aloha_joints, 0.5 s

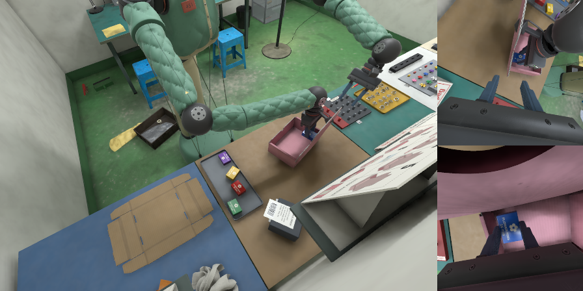R joints 64 21 -84 85 56 -80 68, 827 32 78, 17 -1 -99, -4 -100 1, 39. L joints 72 38 -79 80 103 -74 -56, 893 153 235, -11 -50 -86, -99 5 10, 46. Torso joints 837. Base. Camera 990 -684 905, -45 37 -81, 73 68 -9
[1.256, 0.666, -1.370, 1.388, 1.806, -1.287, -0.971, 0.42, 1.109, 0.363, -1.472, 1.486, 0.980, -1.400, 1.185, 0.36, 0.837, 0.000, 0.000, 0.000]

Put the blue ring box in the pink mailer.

[1.257, 0.666, -1.370, 1.389, 1.807, -1.287, -0.971, 0.42, 1.073, 0.341, -1.502, 1.420, 0.950, -1.335, 1.175, 0.47, 0.837, 0.000, 0.000, 0.000]
